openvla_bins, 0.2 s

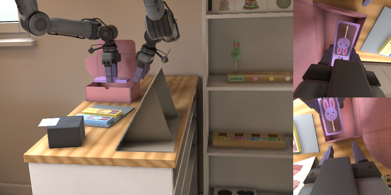R -33 -90 1854, -32 87 37, 30 -28 91, 60. L -161 -91 1881, 5 96 27, -29 27 -92, 54. Base. Camera 534, -5 -96 -28

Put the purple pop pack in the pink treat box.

128 128 128 128 128 128 163 129 150 146 129 127 128 140 128 128 128
